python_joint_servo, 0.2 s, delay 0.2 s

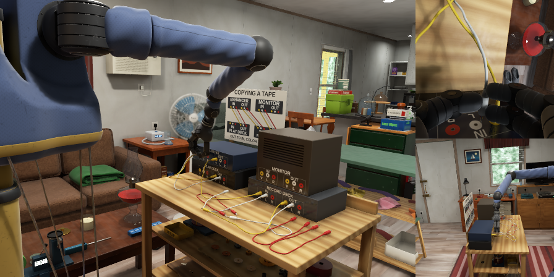R joints 89 25 -111 87 -45 7 73, 855 29 937, 8 41 -91, 14 90 42, 3, tips 0 -14 159, 15 11 160, -15 12 160. Torso joints 834. Base. Camera -415 -1040 1319, 77 61 -18, 62 -78 3
arm.servo_j([1.552, 0.439, -1.936, 1.521, -0.782, 0.120, 1.268])
arm.gripper.move(0.003)
arm.move_thumb(0.000, -0.014, 0.159)
arm.move_index(0.015, 0.011, 0.160)
arm.move_middle(-0.015, 0.012, 0.160)
torso.move(0.834)
base.move(0.000, 0.000, 0.000)

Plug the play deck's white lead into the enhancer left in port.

arm.servo_j([1.542, 0.430, -1.944, 1.482, -0.775, 0.161, 1.247])
arm.gripper.move(0.000)
arm.move_thumb(0.000, -0.006, 0.154)
arm.move_index(0.015, 0.005, 0.156)
arm.move_middle(-0.015, 0.005, 0.156)
torso.move(0.831)
base.move(0.000, 0.000, -0.001)
